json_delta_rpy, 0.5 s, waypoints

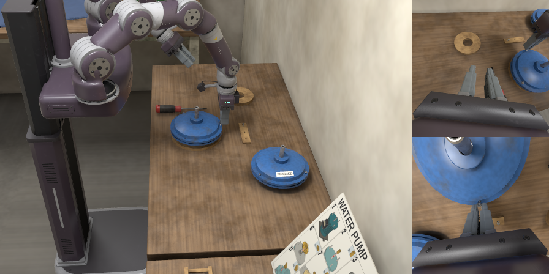R 471 0 69, -1 -1 -100, 1 100 -1, 8. L 361 254 170, 68 -25 -69, -35 -94 -1, 22. Base. Camera 261 -1403 1080, 8 79 -61, 100 -9 2

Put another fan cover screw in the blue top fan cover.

{"right": {"position": {"x": -0.3, "y": 0.7, "z": -8.1}, "grip": 0.00}, "left": {"position": {"x": 0.2, "y": -0.1, "z": -0.1}}, "base": {"forward": 0.1, "left": 0.0, "turn_left": 0.0}}
